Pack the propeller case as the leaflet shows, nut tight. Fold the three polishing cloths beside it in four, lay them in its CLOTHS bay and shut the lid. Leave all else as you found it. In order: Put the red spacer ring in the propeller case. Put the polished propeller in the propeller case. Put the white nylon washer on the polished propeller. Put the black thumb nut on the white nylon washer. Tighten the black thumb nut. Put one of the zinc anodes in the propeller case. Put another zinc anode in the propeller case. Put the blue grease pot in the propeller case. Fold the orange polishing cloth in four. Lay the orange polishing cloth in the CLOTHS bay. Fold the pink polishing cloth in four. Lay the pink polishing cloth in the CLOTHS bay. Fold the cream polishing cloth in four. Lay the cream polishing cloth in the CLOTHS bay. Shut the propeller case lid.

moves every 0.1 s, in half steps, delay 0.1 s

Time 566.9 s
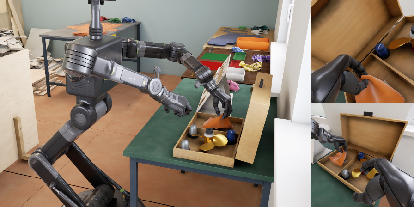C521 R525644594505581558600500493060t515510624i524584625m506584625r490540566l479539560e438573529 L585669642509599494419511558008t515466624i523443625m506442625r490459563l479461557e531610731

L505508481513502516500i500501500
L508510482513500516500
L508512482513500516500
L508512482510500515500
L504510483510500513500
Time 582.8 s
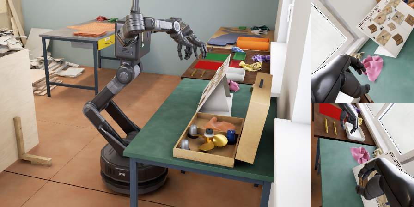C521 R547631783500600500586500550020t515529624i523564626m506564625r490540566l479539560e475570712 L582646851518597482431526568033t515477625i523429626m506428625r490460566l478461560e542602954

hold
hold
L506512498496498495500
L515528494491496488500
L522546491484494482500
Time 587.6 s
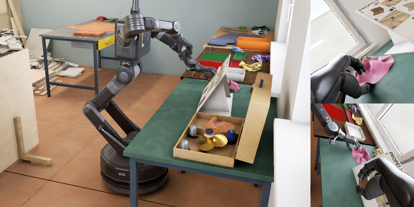C521 R547631783500600500586500550020t515529624i523564626m506564625r490540566l479539560e475570712 L608684835553574459441567545033t515478624i523429626m506429625r490460566l478461560e544641936

L515498488
L519496493i500501500
L519496499t500495499i500503499m500502499
L516492502t500498500i500503500m500502500
L510492505t500498500i500501500m500501500
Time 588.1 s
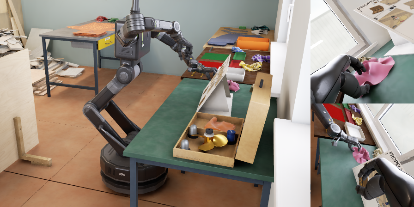C521 R547631783500600500586500550020t515529624i523564626m506564625r490540566l479539560e475570712 L612684832553574459441567546032t515477624i523430625m506430625r490460566l478461560e546641933

L506490504t500495499i500503499m500503499r500499499l500500499
L502492506t500497500i500504500m500504500r501500500l501500500
L500490506t500496500i500504500m500504500
L498494507m500503501r500500501
L496494506t500497500i500504500m500504500
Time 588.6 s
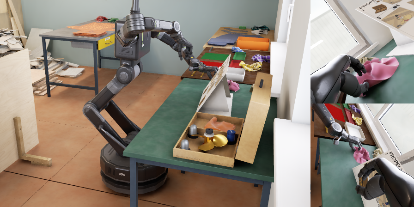C521 R547631783500600500586500550020t515529624i523564626m506564625r490540566l479539560e475570712 L613682833553574459441567546022t515472624i523435625m506434625r490460566l479461559e546640934

Lt499500500i500501500m500501500
Lt500495499i500503499m500502499r500500499l500500499
Lt500501500i500499500m500500501r500500499l500501500
Lt501497500i500502500m500502500l500500499
Lt500501501i500500501r500500501l500500501
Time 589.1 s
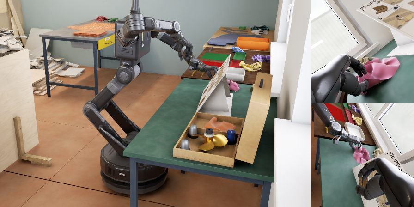C521 R547631783500600500586500550020t515529624i523564626m506564625r490540566l479539560e475570712 L613682834553574459441567545015t515468624i523438625m506437625r490460566l479461559e546640935

Lt500497501i500504501m500506500
Lt500496500i500504500
Lt500495500i500506500m500505500
Lt500494500i500507500m500506500
Lm500505500
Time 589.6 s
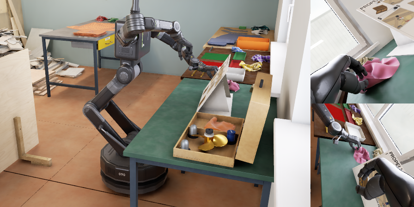C521 R547631783500600500586500550020t515529624i523564626m506564625r490540566l479539560e475570712 L613682833553574459441567546006t515465624i524443626m506444625r490460566l479461560e546640935

Lt500495500i500507500m500505500
Lt500495500i500507499m500506500
Lt500494500m500506500
Lt500493499
Lt500492499
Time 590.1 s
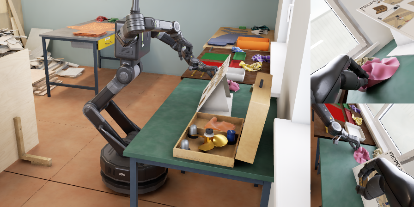C521 R547631783500600500586500550020t515529624i523564626m506564625r490540566l479539560e475570712 L613682833553574459441567545000t515461626i524452625m507450627r490460566l479461560e546640935

Lt500491497i499503499m499506497r500500499l500500499
Lt501485495i498505498m499509496r500500497l500500497
Lt501479493i497508497m498511494l501500497
Lr500500497
Lt502479493r500500497l501499497
hold
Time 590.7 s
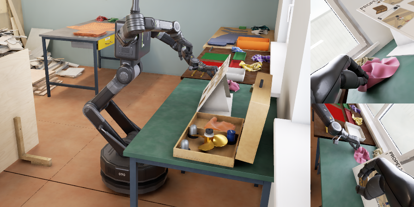C521 R547631783500600500586500550020t515529624i523564626m506564625r490540566l479539560e475570712 L613682833553574459441567545000t514459626i523454624m505451627r490460563l479461557e546640935

Lr500500497
L498494501r500500497l500500498
L496482500501500502500l500500498
L491464499504498505500r500499497l500500498
L487444499506498509500l500499498e523448510
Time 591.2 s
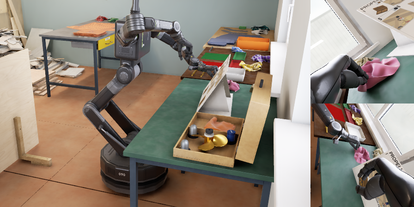C521 R547631783500600500586500550020t515529624i523564626m506564625r490540566l479539560e475570712 L613680833552575459441566545000t514458626i523454624m504451627r490460559l479460554e546639935

L485430500506496510500e528436511
L482424498507496512500r500499499
L478424500506496515500l500499499
L476424499503494518500r499499499
L474426500500492522500r499499499
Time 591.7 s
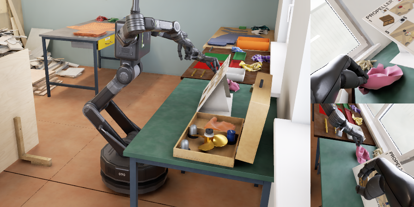C521 R547631783500600500586500550020t515529624i523564626m506564625r490540566l479539560e475570712 L609665833546581464433558547000t514458626i523454624m504451627r490459557l478459552e552625937

L473426498498492522500r499499499e513444501
L471426498497492525500r500499499
L471428498495492526500
L470428499495490526500
L471428498495490526500r500499500
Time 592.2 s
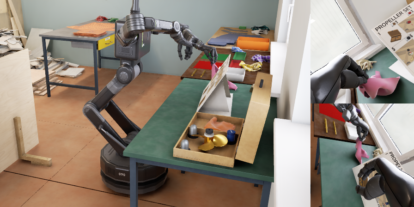C521 R547631783500600500586500550020t515529624i523564626m506564625r490540566l479539560e475570712 L602647833532588466420545540000t514458625i523454624m504451627r490458556l478458551e555612938

L471428498495490526500
L471428498495490526500e509452490
L470428499495490526500e508450488
L470430499494490524500
L468428500492490523500
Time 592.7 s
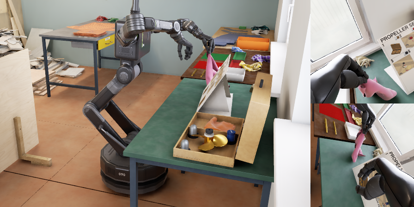C521 R547631783500600500586500550020t515529624i523564626m506564625r490540566l479539560e475570712 L594630833515592464409527531000t514458625i523453624m504451627r490457556l478458551e557601937

L466430501490486519500
L464432501488482518500
L461434500485480517500
L460434501484480515500
L460434501484480515500e501462491
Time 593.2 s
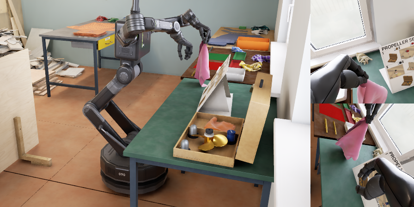C521 R547631783500600500586500550020t515529624i523564626m506564625r490540566l479539560e475570712 L585613832505590456402514516000t514458625i523453624m504451627r490457556l478458551e557593935

L460436503484480515500
L462440502485480512500
L465448503487482511500
L472458500490486508500
L481468501492490507500
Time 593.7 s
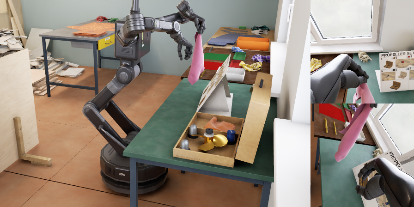C521 R547631783500600500586500550020t515529624i523564626m506564625r490540566l479539560e475570712 L576598832504584445400503498000t514457625i523453625m504451627r490457556l478458551e557585932

L489482500
L496492501
hold
hold
hold
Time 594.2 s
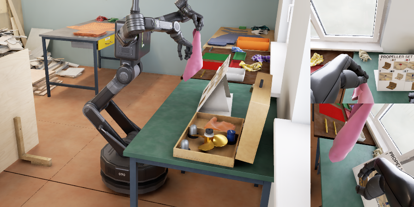C521 R547631783500600500586500550020t515529624i523564626m506564625r490540566l479539560e475570712 L573593832504582443400500493000t514457625i523453625m504451627r490457556l478458551e557583931

hold
hold
hold
hold
hold
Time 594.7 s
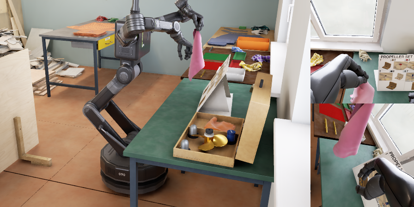C521 R547631783500600500586500550020t515529624i523564626m506564625r490540566l479539560e475570712 L573594832504582443400500494000t514457625i523453625m504451627r490457556l478458551e557583931

hold
hold
hold
hold
hold
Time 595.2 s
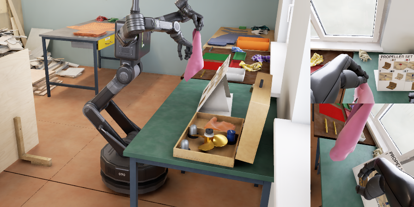C521 R547631783500600500586500550020t515529624i523564626m506564625r490540566l479539560e475570712 L573594832504582443400500494000t514457625i523453625m504451627r490457556l478458551e557583931

hold
hold
hold
hold
hold
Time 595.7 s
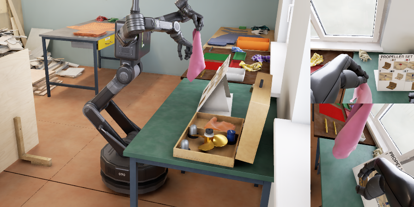C521 R547631783500600500586500550020t515529624i523564626m506564625r490540566l479539560e475570712 L573594832504582443400500494000t514457625i523453625m504451627r490457556l478458551e557583931

hold
hold
hold
hold
hold
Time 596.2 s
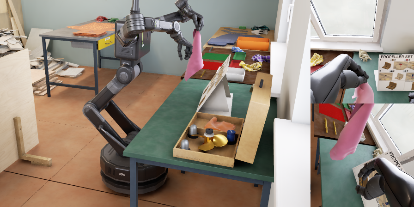C521 R547631783500600500586500550020t515529624i523564626m506564625r490540566l479539560e475570712 L573594832504582443400500494000t514457625i523453625m504451627r490457556l478458551e557583931

hold
hold
hold
hold
hold
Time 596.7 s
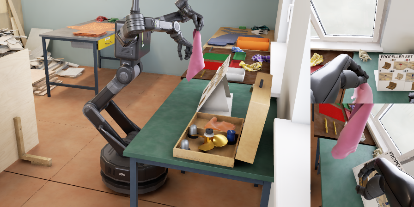C521 R547631783500600500586500550020t515529624i523564626m506564625r490540566l479539560e475570712 L573594832504582443400500494000t514457625i523453625m504451627r490457556l478458551e557583931

hold
hold
hold
hold
hold
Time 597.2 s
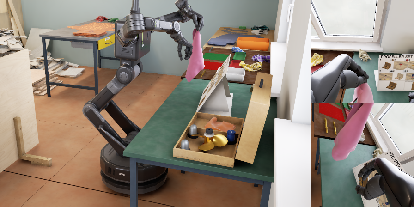C521 R547631783500600500586500550020t515529624i523564626m506564625r490540566l479539560e475570712 L573594832504582443400500494000t514457625i523453625m504451627r490457556l478458551e557583931

hold
hold
hold
hold
L503498501 B499500500
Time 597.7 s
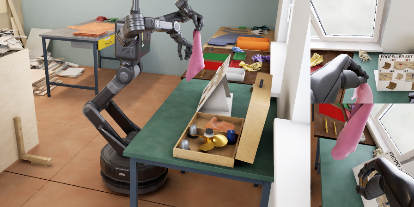C521 R547631783500600500586500550020t515529624i523564626m506564625r490540566l479539560e475570712 L573594832504582443400500494000t514457625i523453625m504451627r490457556l478458551e557583931

L506498500 B497499500
L509498501 B495499500
L510498498 B493499500
L514498499 B491499500
L521498498 B489498500
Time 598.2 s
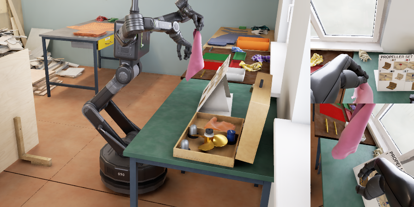C521 R545631783500600500586500550020t515529624i523564626m506564625r490540566l479539560e473570712 L574594832504582443400500494000t514457625i523453625m504451627r490457556l478458551e556583931

L523498499 B487498500
L527498498 B486497500
L527498498 B486497500
L531498496 B485497500
L533498496e500496496 B484498500
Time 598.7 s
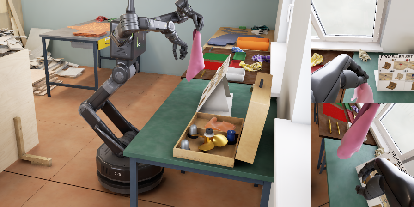C521 R539631784500600500586500550020t515529624i523564626m506564625r490540566l479539560e466570713 L573594832504582443400500494000t514457625i523453625m504451627r490457556l478458551e550585931

L533498498e501498497 B483497500
L532496500499498498500 B483497500
L532496498 B483497500
L531498496 B484498500
L531498496 B485497500
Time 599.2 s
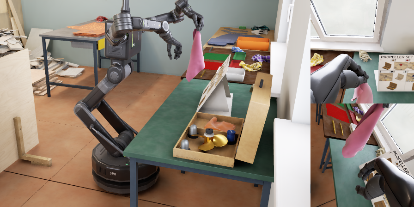C521 R530631785500600500586500550020t515529624i523564626m506564625r490540566l479539560e458570714 L573594832504582443400500493000t514457625i523453625m504451627r490457556l478458551e542585931

L529498497 B486497500
L525498499 B487498500
L523498497 B489498500
L520500501 B491498500
L517500500 B492499501
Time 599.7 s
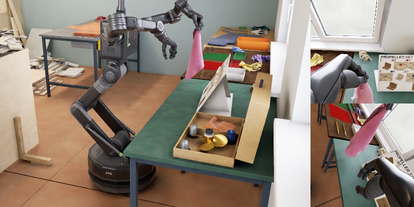C521 R523631786500600500586500550020t515529624i523564626m506564625r490540566l479539560e450570715 L573593832504582443400500493000t514457625i523453625m504451627r490457556l478458551e536586930

L512498497 B494499500
L507498502 B496499500
L503498501
hold
hold
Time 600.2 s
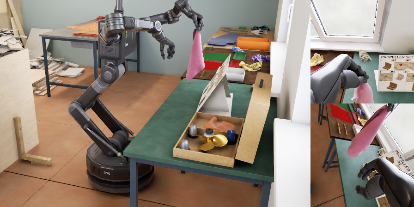C521 R520631786500600500586500550020t515529624i523564626m506564625r490540566l479539560e448570715 L573594832504582443400500493000t514457625i523453625m504451627r490457556l478458551e533587930

hold
R505494502507502502500t500497500i500504500m500504500 L498498501500504500500
R514488503514506503500t500495500i500505500m500505500 L496498501500508500500
R524484506521508505500 L498498501500512500500
R531480507524510506500 L498498501500514500500
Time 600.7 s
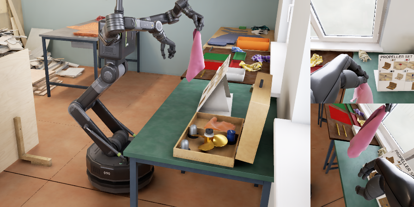C521 R521630787499600505587499549025t515527624i523567626m506567625r490540566l479539560e448571715 L574594832503582443400500495000t514457625i523453625m504451627r490457556l478458551e533587930

R533478508527510504500m500501500 L500498500500516500500
R533480508528510506500 L498498501500516500500
R533480508530512505500 L498498501500516500500
R533480508528512506500 L497496499498516501500
R532478509530512505500 L497496499498516501500
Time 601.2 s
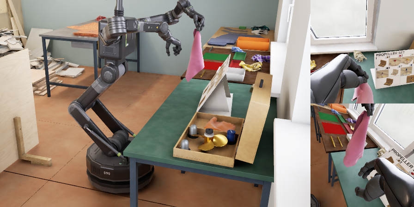C521 R530626789495596527591493540030t515524624i523569626m506569625r490540566l479539560e451574714 L573594832495582443400500509000t514457625i523453625m504451627r490457556l478458551e533589931

R532480509528510506500 L497496499499516498500
R532480509530510505500 L496498500500516500500
R532480509528510506500e519512503 L497498499500516500500
R532480509528512506500 L497498499500516500500
R533480508528512506500 L497498499500518500500
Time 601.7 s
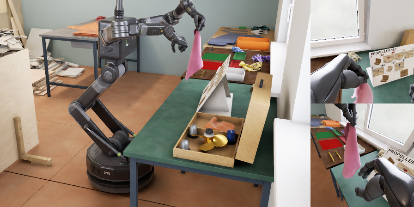C521 R538621792494587549595489530030t515524624i523569626m506569625r490540566l479539560e455579714 L573594831488582444402500521000t514457625i523453625m504451627r490457556l478458551e533591932

R532482509530512505500 L498498501500518500500
R532482509530512505500 L497498499500516500500
R532482509530512505500 L497498499500516500500
R532482511528510506500 L495496498500516500500
R532482511528510506500 L497496499499516498500
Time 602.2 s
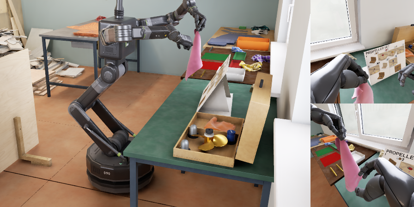C521 R547616795496570572598489516030t515524624i523569626m506569625r490540566l479539560e459584715 L573594831479582447407500536000t514458625i523453625m504451627r490457556l478458551e534592931

R532480511528512506500 L497498499499516498500
R530482510528512506500 L498498501500516500500
R530482510530512505500 L497498499500516500500
R530482510530512505500 L497498499500516500500
R532482511530512505500 L497498497500516500500e503500492
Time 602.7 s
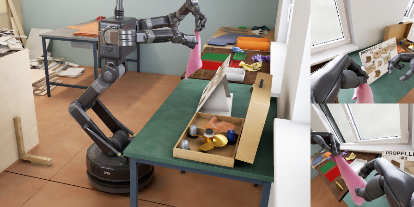C521 R556611798500550587600492505030t515524624i523569626m506569625r490540566l479539560e464590715 L572594831472582450413500549000t514458625i523453625m504451627r490457556l478458551e535594929

R530482512528510506500e525538509 L497496499500516500500
R530484512528510506500e520544507 L497496499500516500500
R528484511526510505500e518538508 L497498499500516500500
R525486509523510504500e519530510 L497498499500514500500
R518486508519508503500e514524507 L497498499500510500500
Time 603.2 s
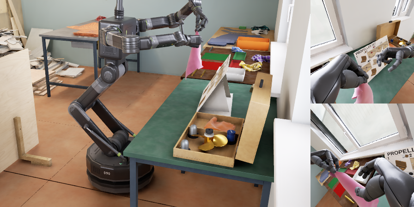C521 R564606801506528596600497494030t515524624i523569626m506569625r490540566l479539560e469598717 L572594830465582455421500561000t514458625i523453625m504451627r490457556l478458551e536594927

R511490506514506503500e511520506 L496498500500508500500
R506494504509504501500
hold
L498498501
hold
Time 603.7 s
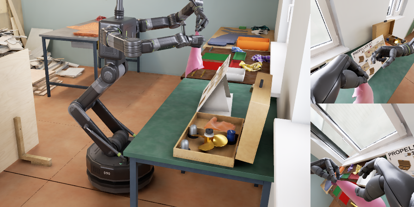C521 R568604802510517598599500490030t515524624i523569626m506569625r490540566l479539560e471602718 L572594830463582457424500565000t514458625i523453625m504451627r490457556l478458551e536594925

hold
hold
hold
R496496501
hold
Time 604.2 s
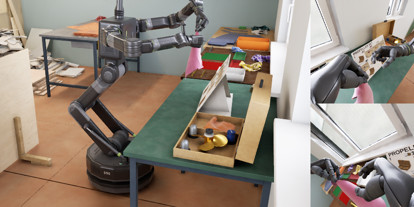C521 R568604802510517598599500490030t515524624i523569626m506569625r490540566l479539560e471602718 L572594830463582457424500565000t514458625i523453625m504451627r490457556l478458551e536594925

R496496501
hold
hold
hold
hold
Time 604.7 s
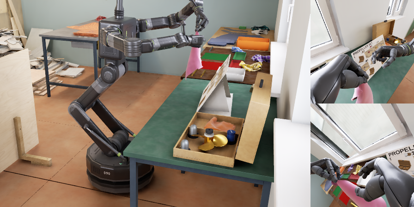C521 R568604802510517598599500490030t515524624i523569626m506569625r490540566l479539560e471602718 L572594830463582457424500565000t514458625i523453625m504451627r490457556l478458551e536594925

hold
hold
hold
hold
hold
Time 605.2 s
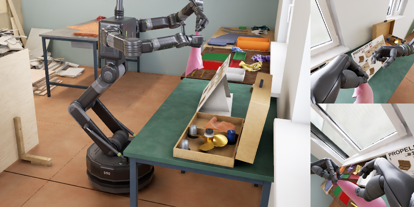C521 R568604802510517598599500490030t515524624i523569626m506569625r490540566l479539560e471602718 L572594830463582457424500565000t514458625i523453625m504451627r490457556l478458551e536594925

hold
hold
hold
hold
hold
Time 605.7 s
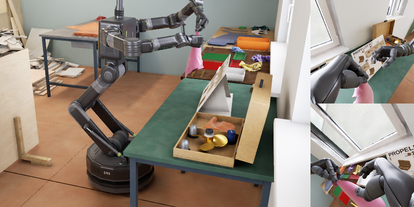C521 R568604802510517598599500490030t515524624i523569626m506569625r490540566l479539560e471602718 L572594830463582457424500565000t514458625i523453625m504451627r490457556l478458551e536594925

hold
hold
hold
hold
hold
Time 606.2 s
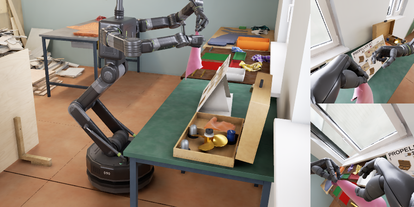C521 R568604802510517598599500490030t515524624i523569626m506569625r490540566l479539560e471602718 L572594830463582457424500565000t514458625i523453625m504451627r490457556l478458551e536594925

hold
hold
hold
hold
hold
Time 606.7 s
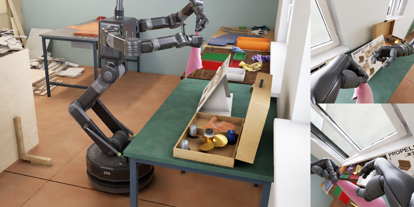C521 R568604802510517598599500490030t515524624i523569626m506569625r490540566l479539560e471602718 L572594830463582457424500565000t514458625i523453625m504451627r490457556l478458551e536594925

hold
hold
hold
hold
hold
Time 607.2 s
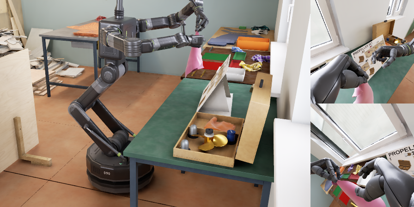C521 R568604802510517598599500490030t515524624i523569626m506569625r490540566l479539560e471602718 L572594830463582457424500565000t514458625i523453625m504451627r490457556l478458551e536594925

hold
hold
hold
hold
hold
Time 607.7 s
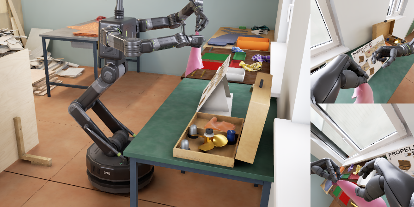C521 R568604802510517598599500490030t515524624i523569626m506569625r490540566l479539560e471602718 L572594830463582457424500565000t514458625i523453625m504451627r490457556l478458551e536594925

hold
hold
hold
hold
hold
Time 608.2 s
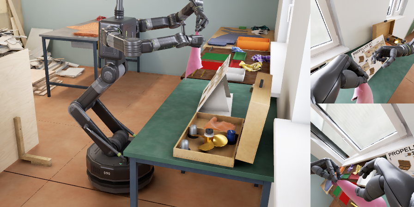C521 R568604802510517598599500490030t515524624i523569626m506569625r490540566l479539560e471602718 L572594830463582457424500565000t514458625i523453625m504451627r490457556l478458551e536594925

hold
hold
hold
hold
hold
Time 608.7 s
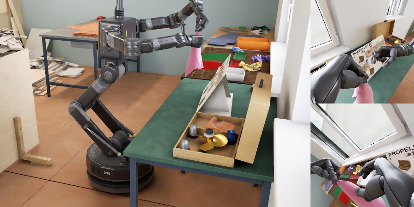C521 R568604802510517598599500490030t515524624i523569626m506569625r490540566l479539560e471602718 L572594830463582457424500565000t514458625i523453625m504451627r490457556l478458551e536594925

hold
hold
hold
hold
hold
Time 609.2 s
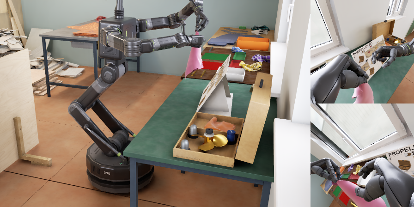C521 R568604802510517598599500490030t515524624i523569626m506569625r490540566l479539560e471602718 L572594830463582457424500565000t514458625i523453625m504451627r490457556l478458551e536594925

hold
hold
hold
hold
hold
R499498503500496500500 L496498501500506500500
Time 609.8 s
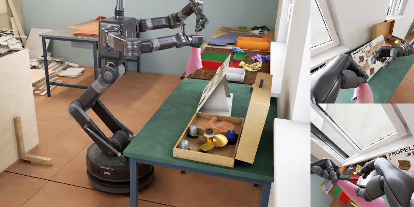C521 R568604802510517598599500490030t515524624i523569626m506569625r490540566l479539560e471602718 L572594830463582457424500565000t514458625i523453625m504451627r490457556l478458551e536594925

R502498506500492500500 L496498501499514498500
R506498509500488500500 L496498500501522497500
R508498510500486500500 L496498500501528497500
R508498510500484500500 L493496498501530497500
R507498508500484500500 L492496501501530497500
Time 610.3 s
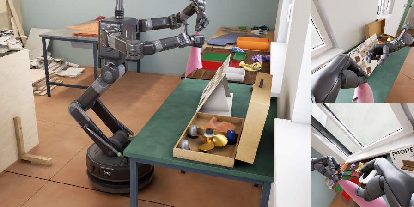C521 R569604804502517598600500498030t515524624i523569626m506569625r490540566l479539560e474606720 L571594830457583464436501577000t514458625i523453625m504451627r490457556l478458551e538595922

R506496510500484500500e526524522 L492496501501530497500
R506496510500484500500e527522524 L492498501501530497500
R506498510500484500500e527522526 L493498498501530497500
R508498510500484500500e528520528 L493498498501530497500
R508498510500484500500e531518531 L493496498501530497500
